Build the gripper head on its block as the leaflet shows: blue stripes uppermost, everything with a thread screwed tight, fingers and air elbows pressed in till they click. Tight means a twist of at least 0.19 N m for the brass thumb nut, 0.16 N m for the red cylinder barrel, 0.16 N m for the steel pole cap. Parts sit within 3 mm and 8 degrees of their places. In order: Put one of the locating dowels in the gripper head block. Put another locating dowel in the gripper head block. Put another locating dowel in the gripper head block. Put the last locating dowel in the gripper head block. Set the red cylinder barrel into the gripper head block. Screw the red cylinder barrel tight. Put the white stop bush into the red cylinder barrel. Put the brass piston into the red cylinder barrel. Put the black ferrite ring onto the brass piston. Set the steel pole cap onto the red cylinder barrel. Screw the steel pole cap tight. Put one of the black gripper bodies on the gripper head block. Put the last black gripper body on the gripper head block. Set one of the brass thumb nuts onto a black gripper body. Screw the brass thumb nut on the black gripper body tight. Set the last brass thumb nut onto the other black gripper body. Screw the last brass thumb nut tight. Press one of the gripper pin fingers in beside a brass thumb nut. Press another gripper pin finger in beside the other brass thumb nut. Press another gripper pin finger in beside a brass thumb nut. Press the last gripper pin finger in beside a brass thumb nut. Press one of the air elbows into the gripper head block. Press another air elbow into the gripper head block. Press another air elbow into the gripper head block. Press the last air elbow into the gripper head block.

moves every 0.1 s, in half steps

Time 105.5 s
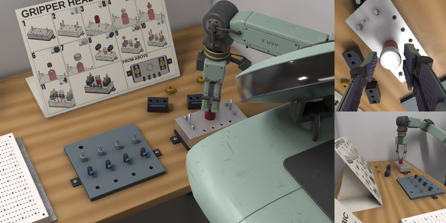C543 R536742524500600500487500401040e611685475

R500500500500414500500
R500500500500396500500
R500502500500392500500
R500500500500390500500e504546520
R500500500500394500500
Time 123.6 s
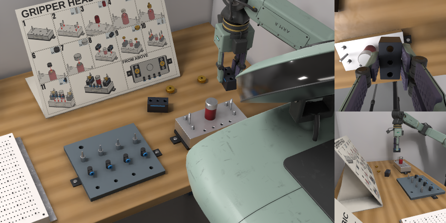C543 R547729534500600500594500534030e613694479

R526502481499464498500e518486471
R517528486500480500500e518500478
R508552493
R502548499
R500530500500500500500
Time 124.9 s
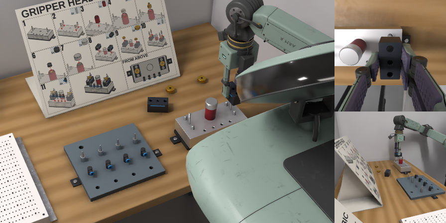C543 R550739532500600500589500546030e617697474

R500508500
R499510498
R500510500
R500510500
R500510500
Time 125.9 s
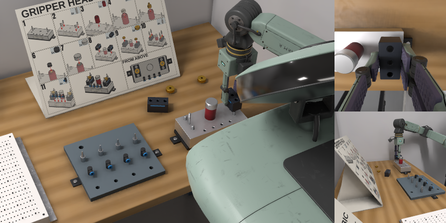C543 R550745532500600500589500546030e618699474

R500510500
R500510500
R500510500
R500510500
R500508500
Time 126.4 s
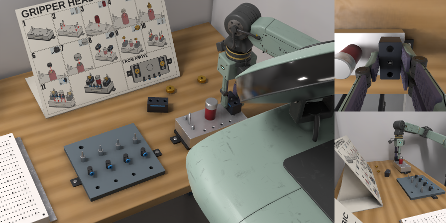C543 R550748532500600500589500546030e619701475

R500510500
R500510500500500500512
R500506500
hold
hold
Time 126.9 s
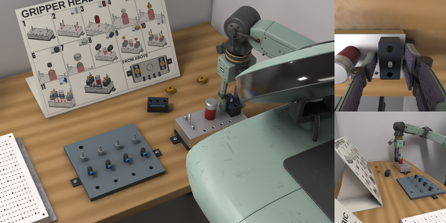C543 R550750532500600500589500546042e619702475

hold
hold
R502482499
R500460500
R498432501
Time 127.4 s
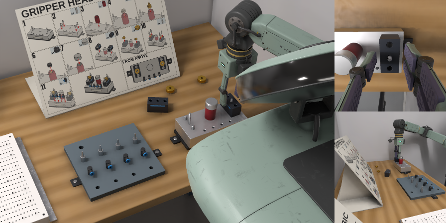C543 R550744532500600500589500546042e618700474

R490420501500496500500
R463440508500486500500
R432472517500474500503
R416502520500460500500
R414520521500450500500
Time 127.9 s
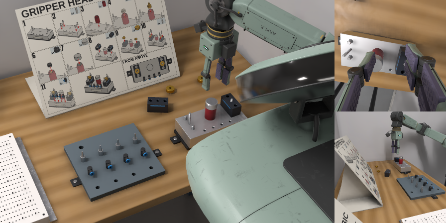C543 R535735535500600500576500565045e609694483

R418530519500446500500
R418534519500442500500
R417536518500440500500
R422534518503442501500
R422536518503444501500
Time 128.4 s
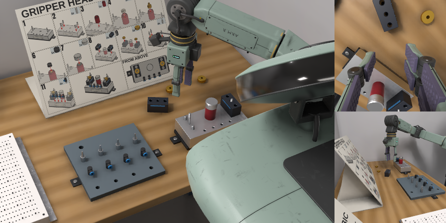C543 R513744540500600500531500595045e592700497

R424536518500448500500
R435542514500456500500
R453542511503468501500
R477536505503484501500
R494524502
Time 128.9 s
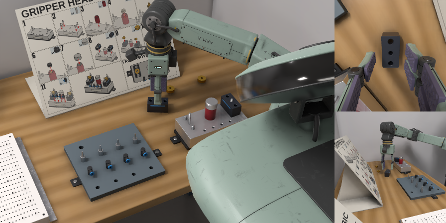C543 R501753543500600500502500600045e581706504

R500514500
hold
hold
hold
R500514500
R500528500
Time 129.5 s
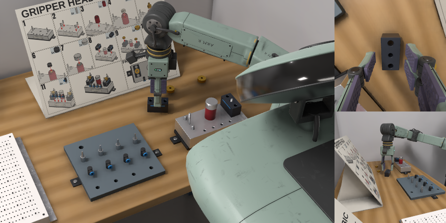C543 R501756543500600500502500600045e581707504

R503530501
R500524500
R500514500
R500504500
hold
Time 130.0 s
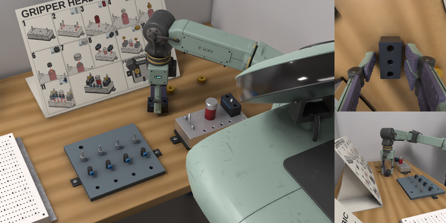C543 R501761543500600500502500600045e582710504

R500498500500498500460
R500500500500498500460
R500500500500500500460
R500500500500500500461
hold
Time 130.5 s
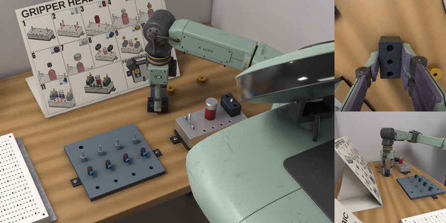C543 R501761543500600500501500600030e582710504

hold
hold
hold
R500482500
R501462497500504500500
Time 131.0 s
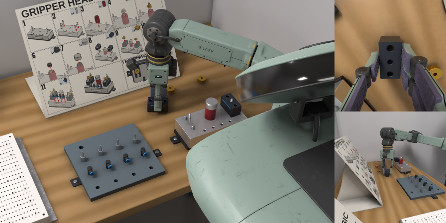C543 R501760543500600500501500600030e582709504

R510448486500514500500
R521444473500528500500
R528446464500542500500
R531454459498552501500
R534460456498558501500
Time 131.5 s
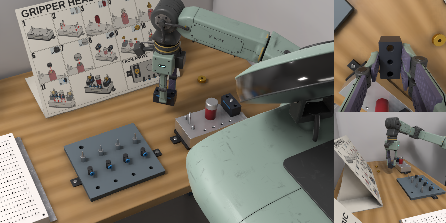C543 R507746536500600501531499595030e588701499

R536462455498562501500
R536462455498562501500e537472470
R534462456498560501500
R536464455497558499500
R536470455497554499500
